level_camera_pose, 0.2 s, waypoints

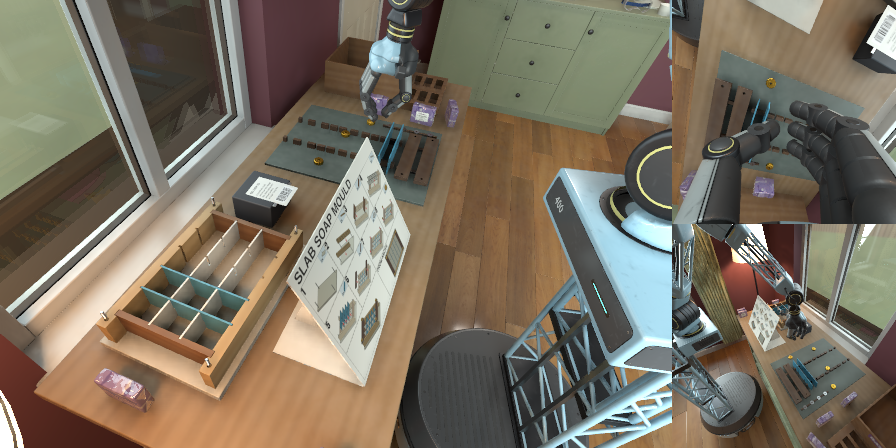R 143 486 897, -10 100 0, -100 -10 1, 9, tips 0 -17 176, 30 16 177, 0 15 178, -30 16 178. Base. Camera 726, 4 72 70, 100 -6 0
R536622474490600500400490501009t500500500i500500500m500500500r500500500 B500500500

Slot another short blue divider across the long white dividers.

R545622485490600501401490510010
